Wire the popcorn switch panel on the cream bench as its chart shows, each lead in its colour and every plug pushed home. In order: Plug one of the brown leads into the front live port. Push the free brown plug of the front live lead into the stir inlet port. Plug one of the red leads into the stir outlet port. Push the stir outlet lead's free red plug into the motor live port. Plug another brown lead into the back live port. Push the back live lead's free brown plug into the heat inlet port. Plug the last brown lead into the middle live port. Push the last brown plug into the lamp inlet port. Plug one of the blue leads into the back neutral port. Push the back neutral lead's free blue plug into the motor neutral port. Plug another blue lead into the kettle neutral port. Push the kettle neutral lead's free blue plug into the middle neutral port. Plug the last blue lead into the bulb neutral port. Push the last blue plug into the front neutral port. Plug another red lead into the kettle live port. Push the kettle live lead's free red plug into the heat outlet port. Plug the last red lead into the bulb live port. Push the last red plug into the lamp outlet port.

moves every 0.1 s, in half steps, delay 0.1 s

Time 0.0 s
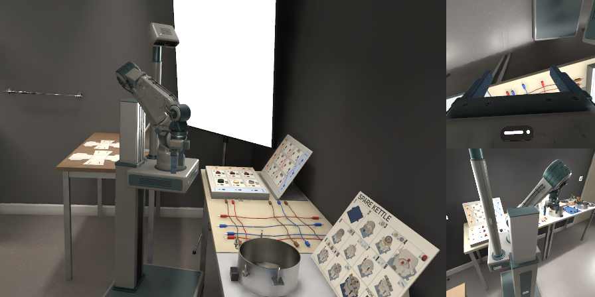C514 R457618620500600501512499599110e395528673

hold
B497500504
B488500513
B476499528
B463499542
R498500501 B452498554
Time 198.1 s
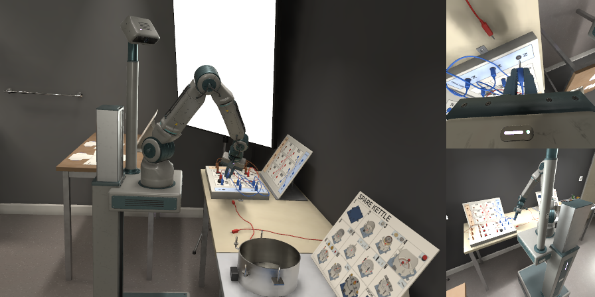C514 R513644689482588543404474513011e482523629

R503502462456534516500
R500502462456534516500
R500504462455536517500
R500502462455536517500
R500502464455534517500
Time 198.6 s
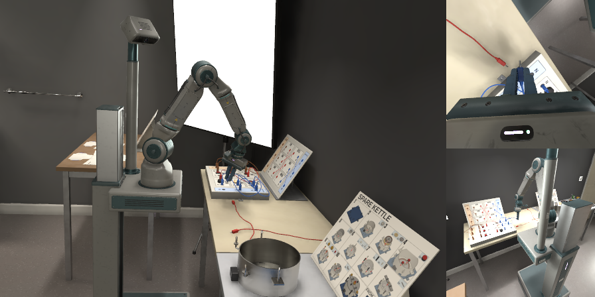C514 R514644680478597514418474551011e479519646

R499500462455534517500
R500500464455534517500
R501506466458532515500
R498516470463530515500
R497536477472524512500
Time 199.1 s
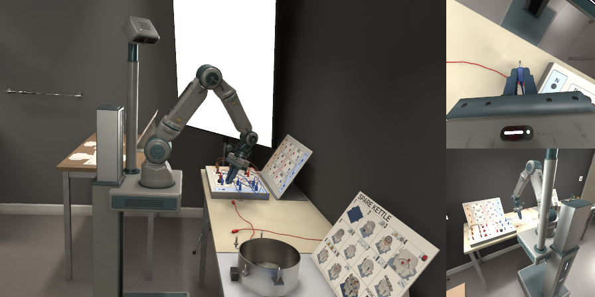C514 R514644671464592486441490580011e484523656

R498556483480516508500
R498574492488508504500
R499584498
R500580500
R500566500
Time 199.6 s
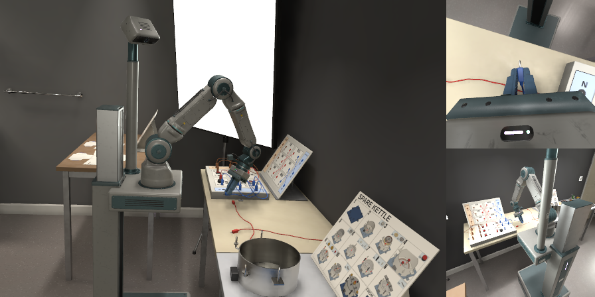C514 R514659667456587476452500588011e498534662

R500546500
R500530500
R500518500
R500510500500500500512
hold
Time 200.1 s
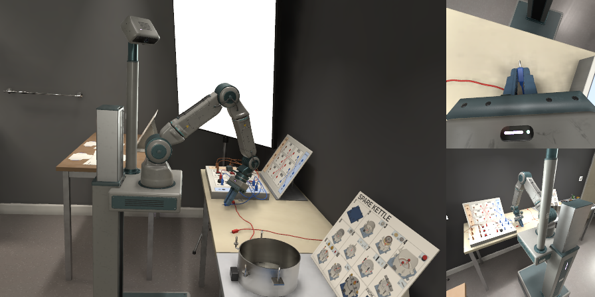C514 R514670667456587476452500588011e504541664

R500502500
hold
R500498500
R500486500
R500472500500500500514
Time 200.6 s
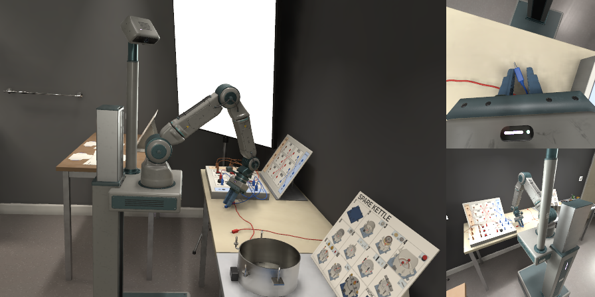C514 R514671667456587476452500588023e505542664

R500462500
R500460500
R499472498
hold
hold
